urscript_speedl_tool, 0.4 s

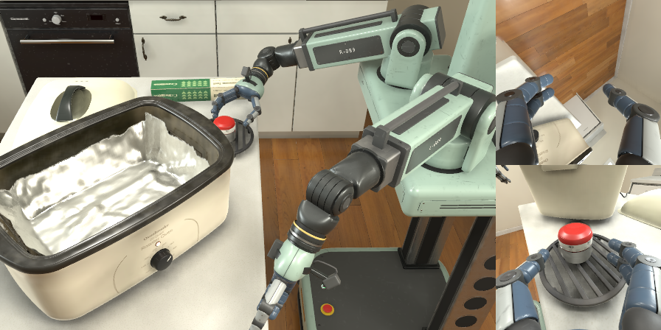R -43 859 1199, -47 30 -83, -87 0 50, 88, tips 0 -53 145, 12 52 147, -12 52 147. L 29 765 484, -43 79 -44, -26 -58 -77, 74, tips 0 46 145, 12 -45 147, -12 -45 147. Camera 921, 0 66 75, 100 -1 0

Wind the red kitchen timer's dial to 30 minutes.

speedl(in_tool([0.095, 0.093, -0.080, -0.18, -0.65, 0.08]), a=5) # right
rq_move(76) # right
set_thumb([0.000, 0.000, 0.000]) # right
set_index([0.000, 0.000, 0.000]) # right
set_middle([0.000, 0.000, 0.000]) # right
speedl(in_tool([0.000, 0.000, 0.000, 0.00, 0.00, 0.00]), a=5) # left
rq_move(106) # left
set_thumb([0.000, 0.000, 0.000]) # left
set_index([0.000, 0.000, 0.000]) # left
set_middle([0.000, 0.000, 0.000]) # left
